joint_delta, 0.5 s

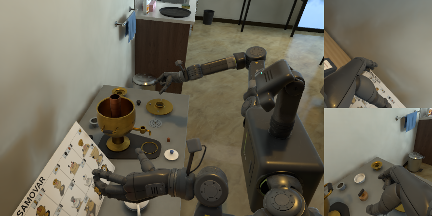R joints 34 108 -37 116 47 -32 127, 498 -492 229, 63 38 -68, 51 -86 -1, 53, tips 15 0 124, 15 93 127, 6 43 74, -10 40 67, -21 39 60. L joints 66 46 -8 135 41 -97 117, 491 242 465, 73 -64 -24, -66 -75 -1, 96, tips 15 12 123, 21 -106 124, 4 -106 125, -13 -107 122, -28 -104 102. Torso joints 196. Base. Camera 362 611 921, 8 -80 -60, -99 -14 6

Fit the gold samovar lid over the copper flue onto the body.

R580490249365352703561463t500516499i501491500m500500498r500500498l500500499 L501500500500500499500500 B500500500
